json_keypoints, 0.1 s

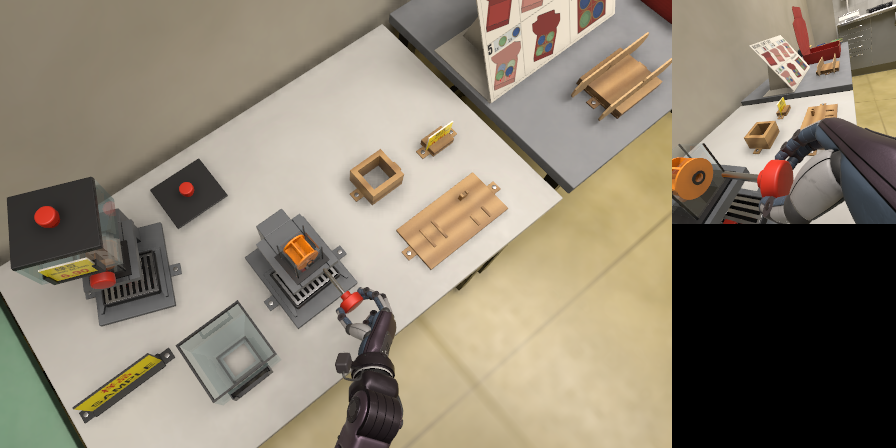R 146 -672 920, 57 -62 -53, -75 -66 -4, 35, tips 12 16 104, 20 63 105, 5 63 105, -9 35 50, -18 34 45. Base. Camera 163 -469 1791, 2 -37 -93, -100 -4 -1
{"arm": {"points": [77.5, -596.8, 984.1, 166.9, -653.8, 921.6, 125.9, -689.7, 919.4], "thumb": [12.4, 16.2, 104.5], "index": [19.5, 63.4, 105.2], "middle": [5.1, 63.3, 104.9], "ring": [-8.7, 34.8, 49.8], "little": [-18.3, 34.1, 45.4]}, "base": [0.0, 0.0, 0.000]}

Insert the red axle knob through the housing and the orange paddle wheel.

{"arm": {"points": [86.5, -592.2, 991.0, 170.0, -653.2, 926.9, 139.8, -679.6, 925.3], "thumb": [13.3, 21.2, 104.0], "index": [20.0, 61.5, 104.5], "middle": [5.1, 60.6, 104.2], "ring": [-8.4, 34.5, 50.0], "little": [-18.0, 34.0, 45.4]}, "base": [0.0, -0.1, 0.000]}
